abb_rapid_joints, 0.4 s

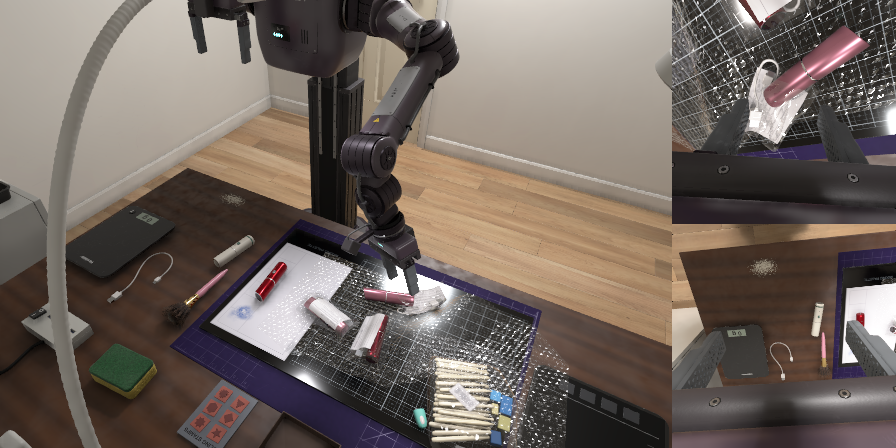R joints 161 -5 -136 92 -26 69 -161, 443 40 416, 0 0 -100, 0 100 0, 110. L joints 92 49 -121 57 -72 -2 -109, 542 532 71, -3 32 -95, -50 -82 -26, 62. Torso joints 698. Camera 1142 709 716, -68 -38 -63, -50 87 1
T_ROB_R: MoveAbsJ [161.4,-5.3,-136.1,91.8,-26.4,69.1,-161.4], vmax, fine, tool0;
T_ROB_R: g_MoveTo 110.0;
T_ROB_L: MoveAbsJ [92.4,48.6,-120.5,56.5,-71.5,-1.7,-109.5], vmax, fine, tool0;
T_ROB_L: g_MoveTo 62.1;
Set_torso [698.3];

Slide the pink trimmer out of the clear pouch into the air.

T_ROB_R: MoveAbsJ [161.4,-5.3,-136.0,91.8,-26.4,69.0,-161.4], vmax, fine, tool0;
T_ROB_L: MoveAbsJ [92.8,41.1,-124.8,55.6,-72.9,-1.8,-124.8], vmax, fine, tool0;
